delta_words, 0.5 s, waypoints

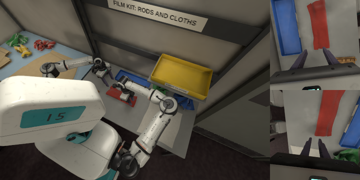R -35 871 388, 15 99 -7, 43 -1 90, 30. L -225 882 583, 16 98 -9, -44 -1 -90, 70. Base. Camera 973, -1 87 49, 100 1 0

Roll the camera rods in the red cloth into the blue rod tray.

R right 40 up 10 near 90 tipaway 2 tipleft 6 open 14 L left 6 up 6 near 14 tipaway 1 tipleft 3 open 13 B500500500
